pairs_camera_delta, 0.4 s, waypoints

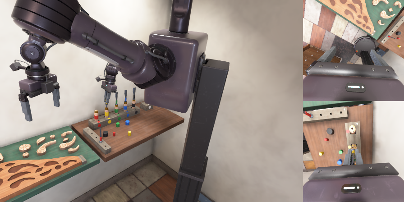R -301 -3 1328, -24 93 28, -69 -36 62, 11. L -382 31 705, -9 90 43, 36 -37 86, 110. Base. Camera 765, 9 -90 -43

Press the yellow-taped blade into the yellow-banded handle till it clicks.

R: position x=-3 y=+25 z=+12 rotation rx=+0.1 ry=+0.0 rz=+0.0 grip=-11 | L: position x=+0 y=+0 z=+0 | base forward=+0 left=+0 turn_left=+0.0
